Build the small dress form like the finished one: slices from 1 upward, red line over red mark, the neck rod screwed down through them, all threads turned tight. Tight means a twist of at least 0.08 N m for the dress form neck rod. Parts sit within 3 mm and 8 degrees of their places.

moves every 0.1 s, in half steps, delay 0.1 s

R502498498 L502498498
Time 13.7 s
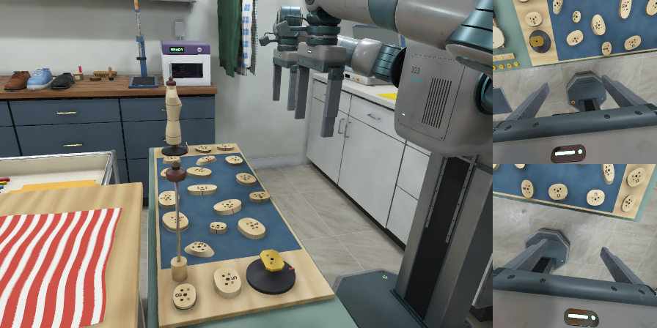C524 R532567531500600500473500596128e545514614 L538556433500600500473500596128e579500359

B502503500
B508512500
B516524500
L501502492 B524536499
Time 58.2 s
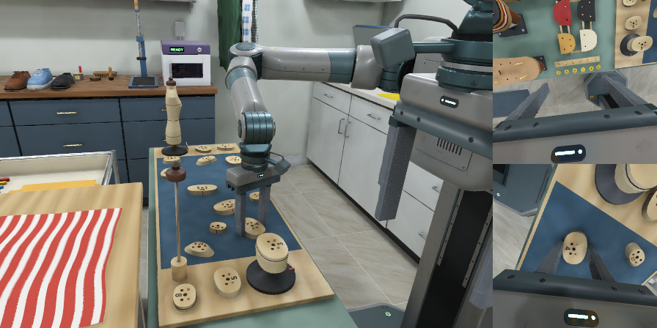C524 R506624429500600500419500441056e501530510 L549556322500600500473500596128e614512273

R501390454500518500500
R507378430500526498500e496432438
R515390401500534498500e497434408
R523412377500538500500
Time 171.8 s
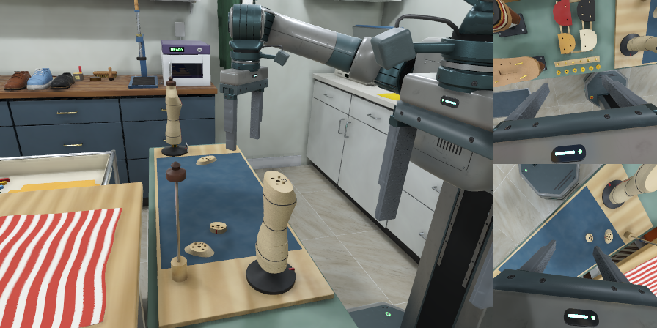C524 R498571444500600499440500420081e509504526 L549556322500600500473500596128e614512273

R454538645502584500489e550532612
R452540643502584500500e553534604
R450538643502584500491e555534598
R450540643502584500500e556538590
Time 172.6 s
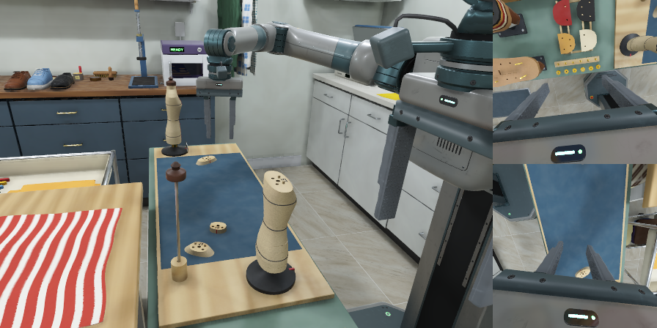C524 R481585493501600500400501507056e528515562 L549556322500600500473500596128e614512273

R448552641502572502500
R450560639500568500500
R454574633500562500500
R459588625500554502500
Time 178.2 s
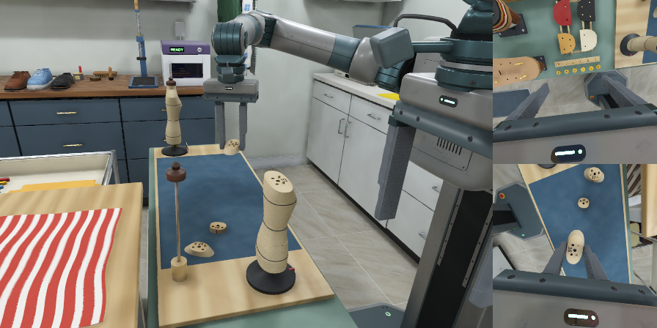C524 R495577449504600503401504512041e509505528 L549556322500600500473500596128e614512273

R553446351498466498500e470464356
R553448351500468498500e479464350
R553450351500470498500e487468349
R553452351500472498500e495472345
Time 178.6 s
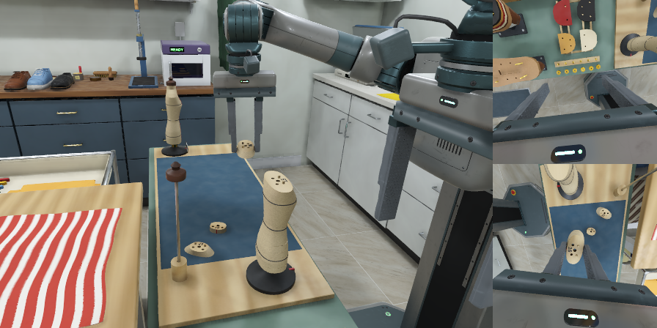C524 R502569427505600503400505495041e505500509 L549556322500600500473500596128e614512273

R555460351500476498500e505476346
R555472353498478500500
R549494373498484500500
R539512401
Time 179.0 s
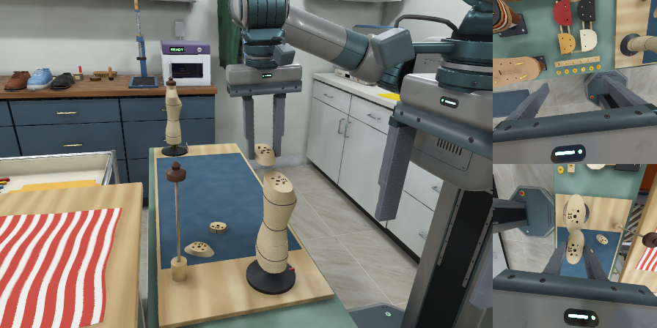C524 R512562398505600505403506478041e506495477 L549556322500600500473500596128e613512273

R526524442
R514524473
R507516492
hold
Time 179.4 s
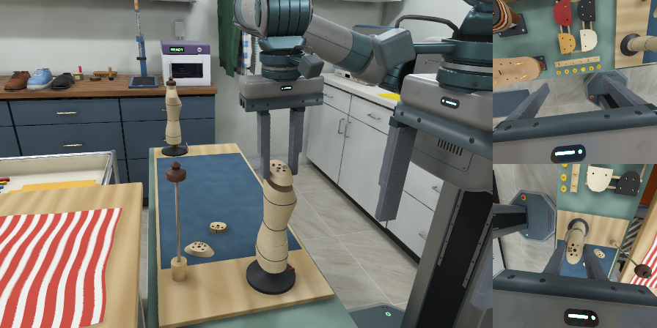C524 R516566387505600505403506476041e507497469 L549556322500600500473500596128e613512273

hold
hold
hold
hold
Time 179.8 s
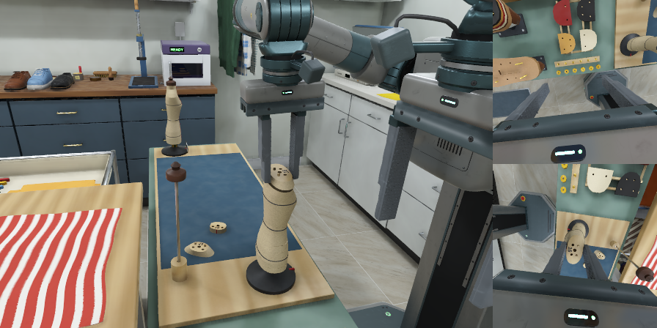C524 R516566387505600505403506476041e507498469 L549556322500600500473500596128e613512273

R500498506
R501500508
hold
hold
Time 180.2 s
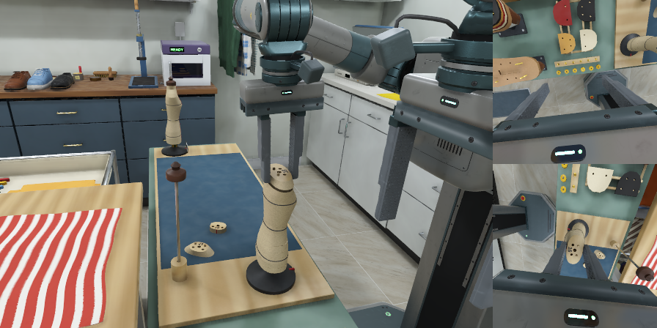C524 R516567387505600505403506476041e507498469 L549556322500600500473500596128e613512273

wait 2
R500500502500498500500
R500502502
R500504502
R502508502
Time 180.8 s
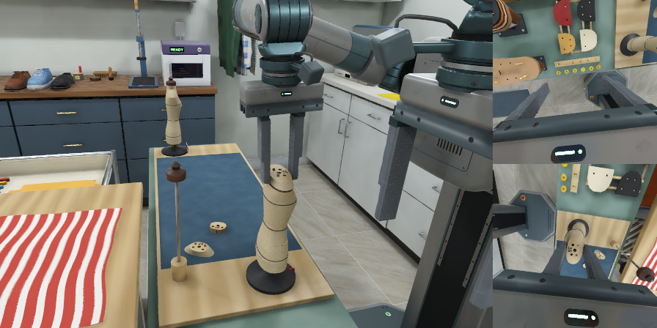C524 R516567387505600505403506475041e506498469 L549556322500600500473500596128e613512273

R502508502
R502508502
hold
hold
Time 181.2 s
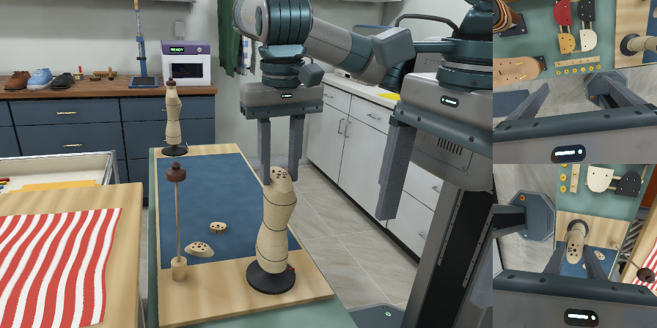C524 R516568387505600504403506475041e506499469 L549556322500600500473500596128e613512273

R502498502500500500500
hold
hold
hold
hold
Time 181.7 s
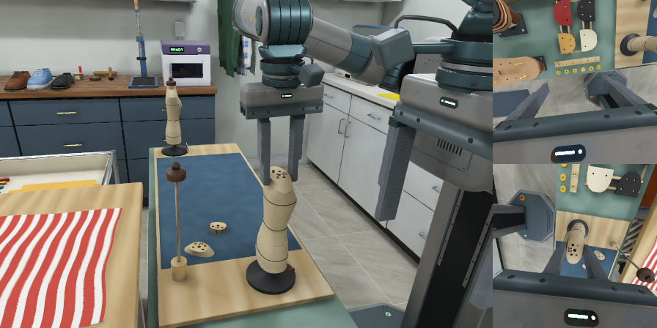C524 R516568387505600504403506475041e506499469 L549556322500600500473500596128e613512273

hold
R522484500
R545472493
R571472485502500500500
R583486482
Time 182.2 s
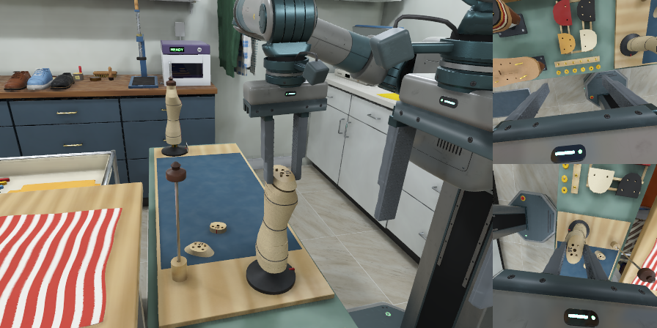C524 R519566386505600504403506475041e507497468 L548556322500600500473500596128e613512273

R571498485
R549502491
R524500498
hold
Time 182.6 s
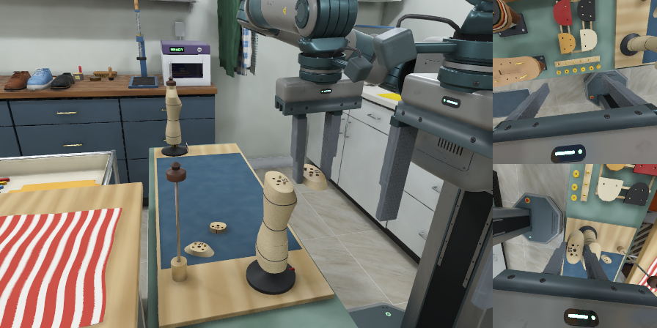C524 R531565383504600506403506475041e509495463 L549556321500600500473500596128e613512273

hold
hold
hold
hold
R469488512e497498516
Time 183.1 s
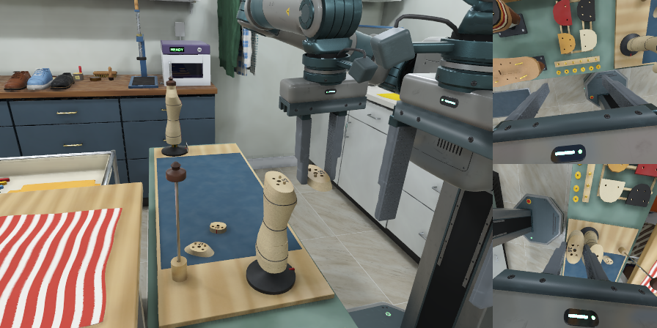C524 R532565383505600505403506475041e509495463 L549556322500600500473500596128e613512273

R440482522498500500500e492498529
R420490526498502502500
R424508525
R447520516
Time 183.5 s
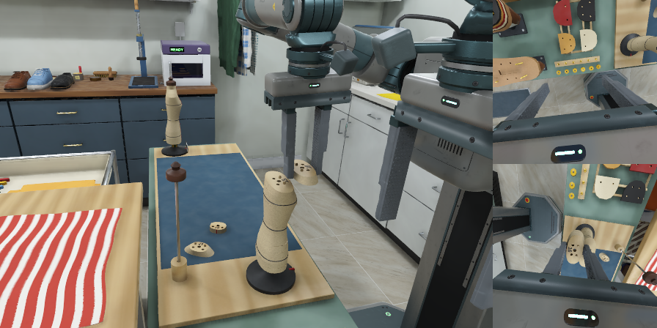C524 R524563385505600505403506475041e508495467 L549556322500600500473500596128e613512273

R470520506
R490512501
hold
hold
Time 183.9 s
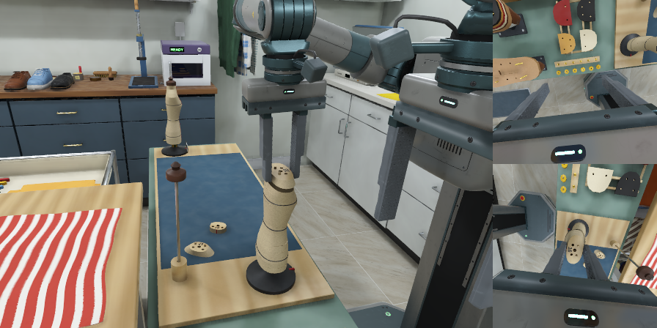C524 R517566387504600505403505476041e507498469 L549556322500600500473500596128e614512273

hold
hold
hold
R502502502498500500500
R502504502
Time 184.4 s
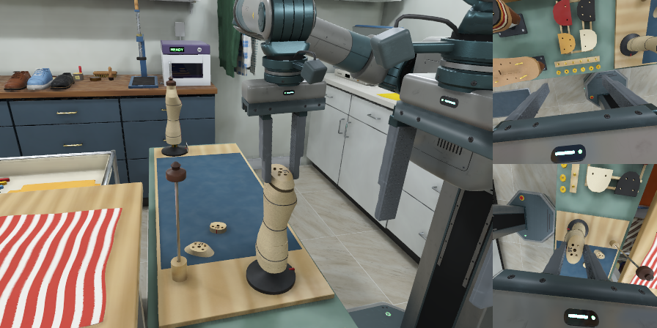C524 R517566387504600505403505476041e507498469 L549556322500600500473500596128e613512273

R502508502
R502508502
R502508502
R502506502
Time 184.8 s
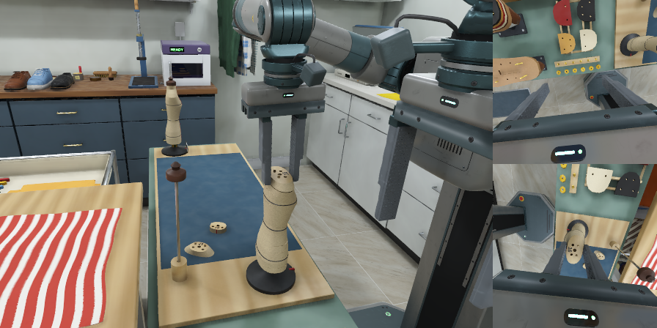C524 R517568387504600504403505476041e506499469 L549556322500600500473500596128e613512273

hold
R502506504
hold
R502498502500500500500
hold
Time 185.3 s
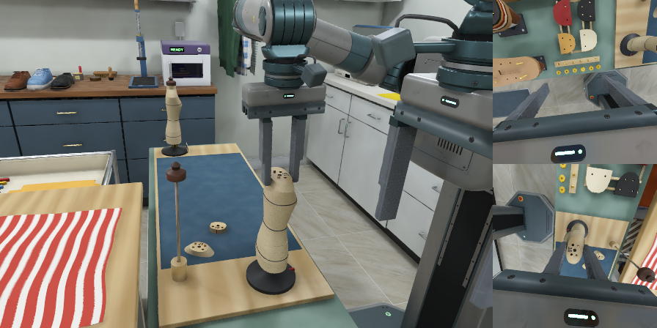C524 R517568387504600503403504476041e506499469 L549556322500600500473500596128e613512273

hold
hold
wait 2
R522484500
R543472493
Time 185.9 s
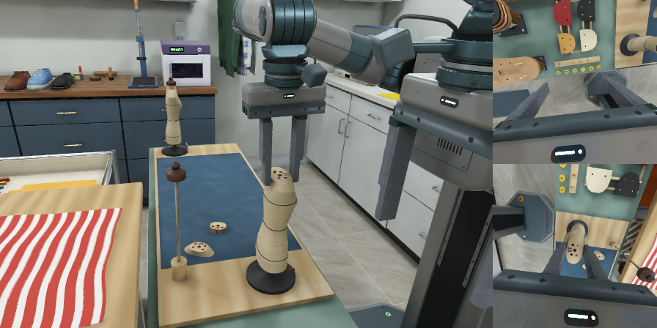C524 R517568387504600504403505476041e506499469 L549556322500600500473500596128e613512273

R569472485500498500500
R582486480
R571498485
R549500489
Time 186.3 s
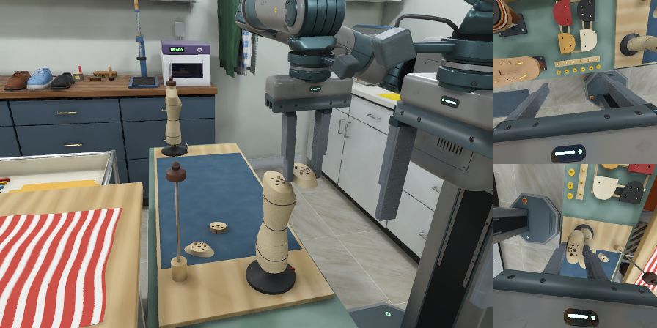C524 R528564384503600504403504475041e508496466 L549556322500600500473500596128e614512273

R524498498500500498500
R510498501
hold
hold
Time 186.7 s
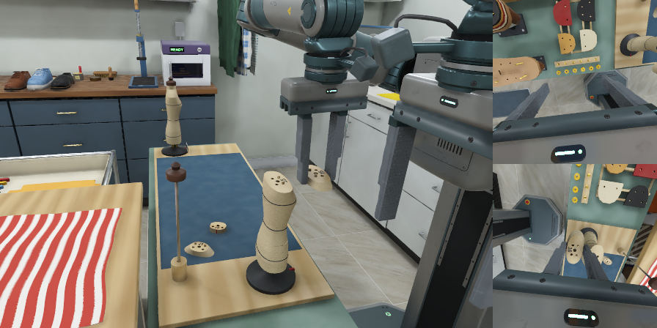C524 R532565383504600504403505475041e509495463 L549556322500600500473500596128e613512273

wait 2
R471490514
R438484524498502502500e492498531
R416492526e489502537
R418506520e488514527
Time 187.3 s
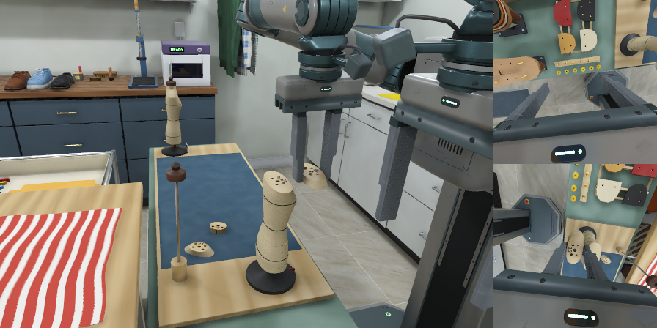C524 R526563384504600504403505475041e508495467 L549556321500600500473500596128e613512273

R443518514
R467520510
R487514507500500504500
hold
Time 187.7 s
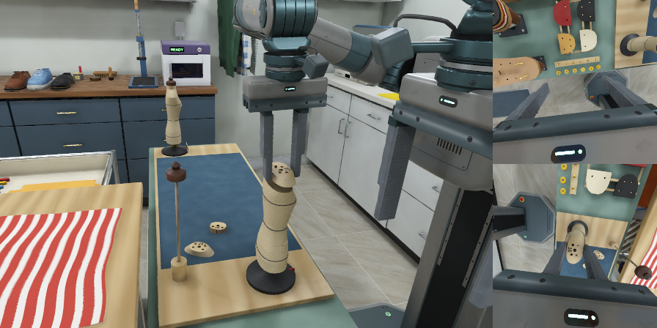C524 R516566386504600503403505476041e506498469 L548556322500600500473500596128e614512273

hold
hold
R502498502
hold
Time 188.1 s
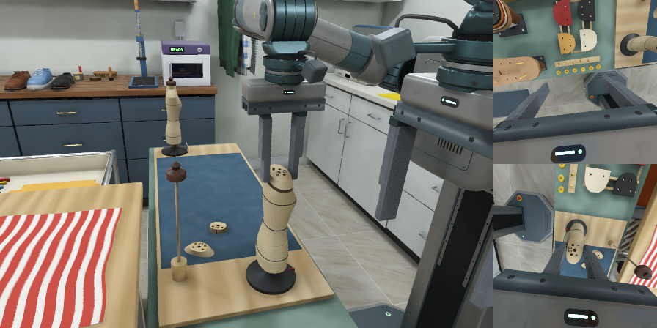C524 R516567387502600503403503476041e506498470 L549556322500600500473500596128e614512273

R502500500
R502504500500498498500
R502506502
R502508502
R502508502
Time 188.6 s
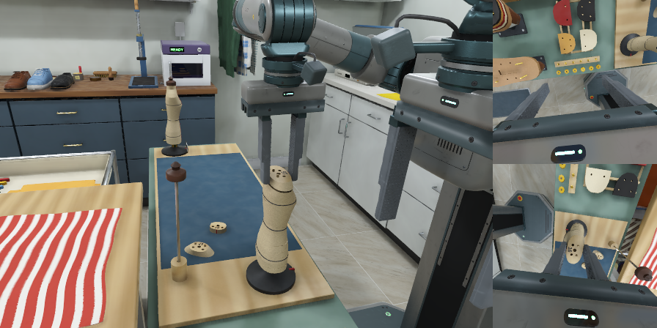C524 R516567387503600503403504475041e506499469 L549556322500600500473500596128e613512273

R502508502
hold
hold
hold
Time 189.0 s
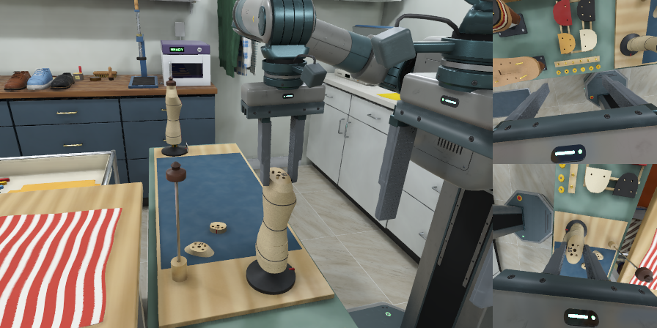C524 R516568386503600503403503475041e506499469 L549556322500600500473500596128e613512273

R504504504
R504500504500500498514
hold
hold
R502500504500500500500
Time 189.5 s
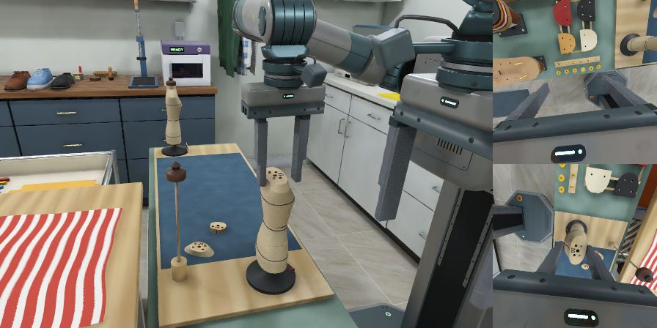C524 R516568386503600503403504475055e506499469 L549556322500600500473500596128e613512273

R500494504
R495466512500496500500
R486438523500490500500
R473434546498480500500
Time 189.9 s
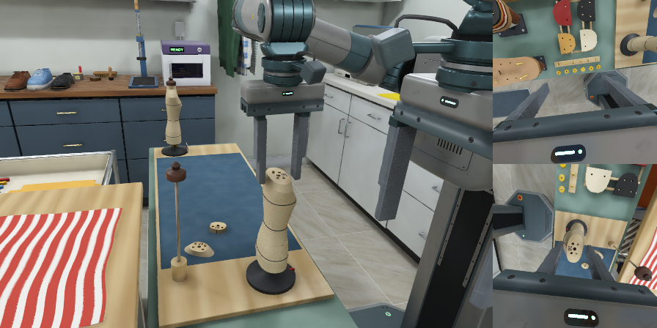C524 R515564388503600503404504473055e506497471 L548556322500600500473500596128e613512273

R459458569498470500500e493490566
R446510586498456500500
R435556596498444502500
R433592594498434502500
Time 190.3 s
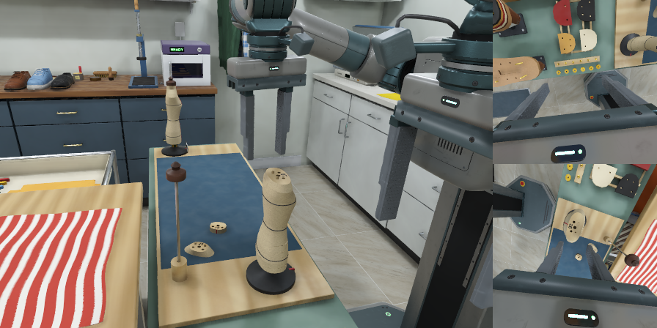C524 R507562400502600502412503452055e504499484 L549556322500600500473500596128e613512273

R434608586498428502497e478580583
R435614572498426502500
R430618557498428502500
R425622537498432502500
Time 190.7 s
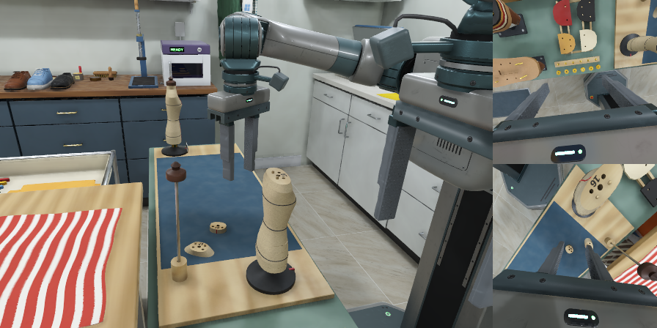C524 R495581413501600501440502420052e501513497 L549556322500600500473500596128e614512273

R419624516498438502500
R420628490498452502500
R428626471498468502500e493576453
R447608460498482502500
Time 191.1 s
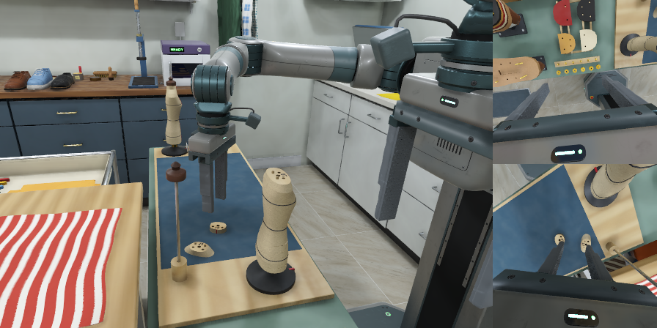C524 R483601414501600501466501406052e499525498 L549556322500600500473500596128e614512273

R465584461
R482556469
R491534479
R497516490
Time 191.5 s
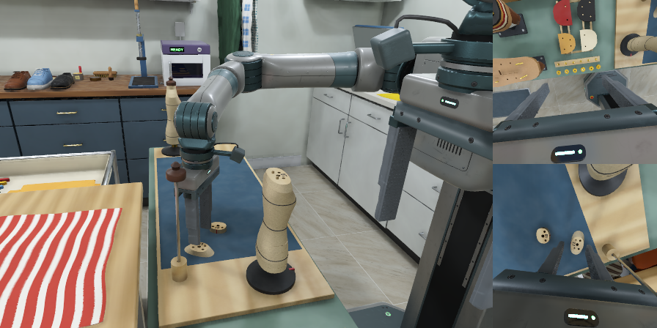C524 R476616407501600500471500404052e499535489 L549556322500600500473500596128e614512273

hold
hold
hold
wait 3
R502496500
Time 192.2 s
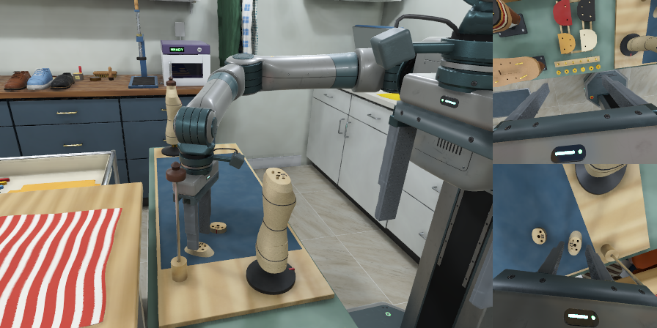C524 R476617407500600500471500404052e499536488 L549556322500600500473500596128e614512273

hold
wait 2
R500512502
R500524502
R502534504
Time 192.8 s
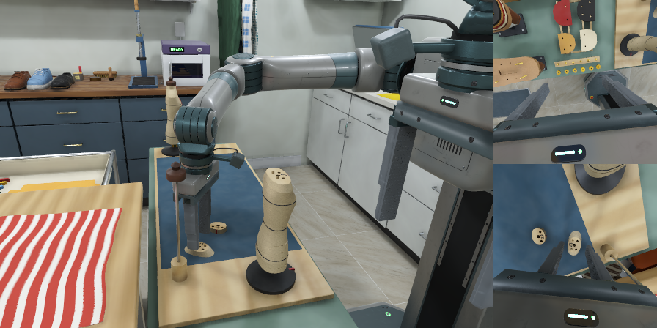C524 R476617406500600500471500404052e499537487 L549556322500600500473500596128e614512273

R502532504
R502526504
R502518502
R502510502500500500500
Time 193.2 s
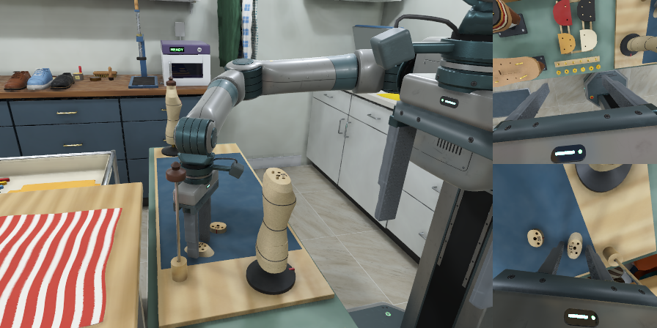C524 R476623407500600500471500404052e500540487 L549556322500600500473500596128e614512273

hold
hold
hold
R502498502500500500479
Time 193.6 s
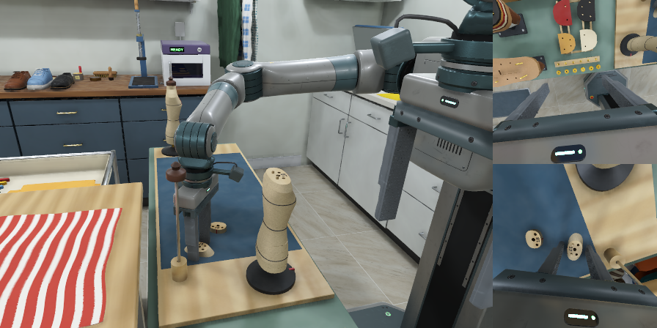C524 R476624407500600500471500404052e500540487 L549556322500600500473500596128e614512273

hold
hold
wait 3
R505464508500502500500
R511428517500508500500e497456518
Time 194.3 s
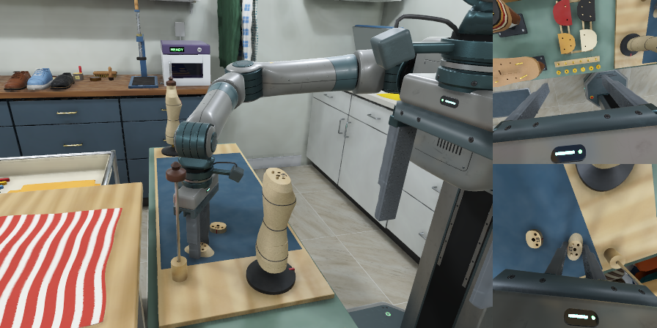C524 R476624407500600500471500404036e500540487 L549556322500600500473500596128e614512273

R518384525500518500500e496432530
R524364530500530500500e497420536 Le498500500
R530352528500542500500e502418534
R534350524500552498500e504418526
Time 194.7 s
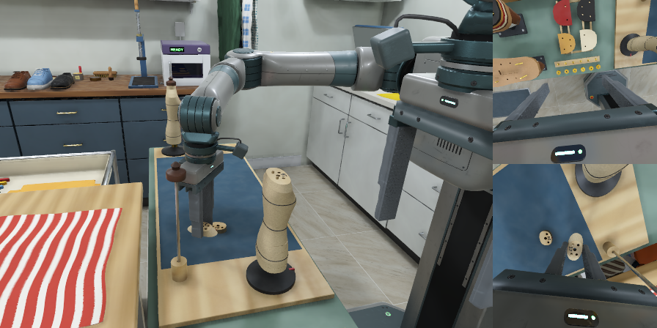C524 R478609410500600500463500407036e499531492 L549556322500600500473500596128e614512273

R543350517500558498500e507416517
R552354506500562498500e510416505
R565362487500564498500e513412487
R575372467500564498500
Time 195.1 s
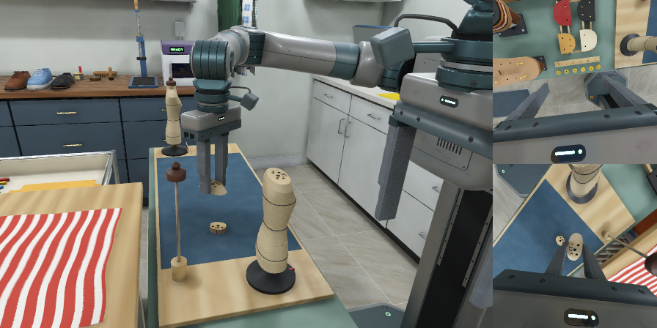C524 R486580412500600500431500427036e501512496 L549556322500600500473500596128e614512273

R584386444500562498500
R589404426500558500500
R597430411500552500500
R597456405500546500500e521456399
